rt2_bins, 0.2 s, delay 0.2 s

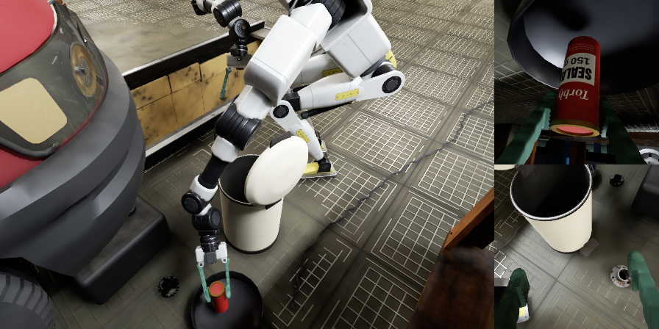R 395 129 495, 4 60 -80, 100 -7 0, 124. L 492 759 145, -11 72 -68, -99 -12 4, 47. Camera 414 1101 1083, -4 -71 -71, -100 5 0

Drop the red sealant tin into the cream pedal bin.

0 128 128 128 128 128 128 0 129 118 145 123 122 127 177
